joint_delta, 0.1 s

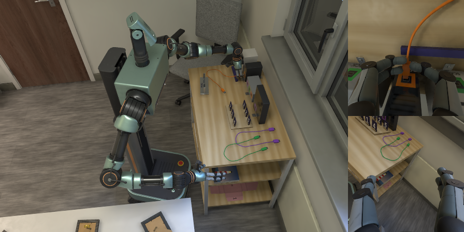R joints -25 45 115 87 -35 8, 448 -246 142, 61 62 -49, 79 -47 38, 126, tips 0 -75 146, 12 74 147, -12 74 147. L joints 20 45 53 49 -75 -100, 490 600 38, 17 -6 -98, -28 96 -10, 7, tips 0 15 130, 12 -7 131, -12 -12 131. Torso joints 737. Base. Camera 547 -1023 1558, -21 60 -77, 97 25 -8

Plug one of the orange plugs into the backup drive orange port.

R500500500500500500500 L497501502503500501493t500483489i500513492m500514492 B500500500
